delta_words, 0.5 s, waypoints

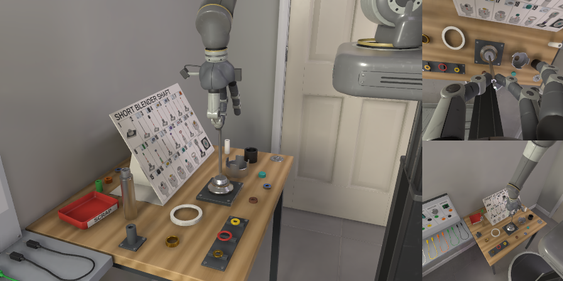R 20 309 904, 4 100 8, 29 -9 95, 2, tips 0 -12 174, 30 94 176, 0 13 176, -30 94 177. Base. Camera 1326, -1 38 93, 100 1 0

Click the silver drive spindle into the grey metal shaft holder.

R down 19 close 2t500535477i500500500m500446459r500500500 B500500500
